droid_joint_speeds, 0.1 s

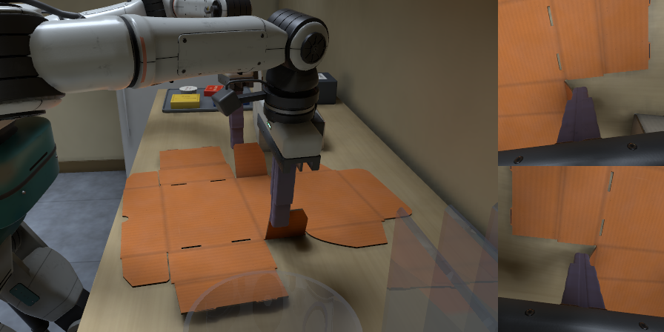R joints 109 32 -109 68 -65 85 -159, 566 -208 64, -3 13 -99, -19 97 14, 0. L joints 103 28 -94 87 -76 85 -110, 506 89 64, 3 -13 -99, -20 97 -14, 0. Torso joints 269. Base. Camera 503 -768 401, 3 91 -41, 100 -3 0

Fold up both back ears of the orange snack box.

[-0.21, -0.08, 0.18, -0.07, 0.21, -0.11, -0.01, 1.00, -0.19, -0.09, 0.10, -0.07, -0.03, -0.34, 0.01, 1.00, 0.001, 0.000, 0.000, 0.00]
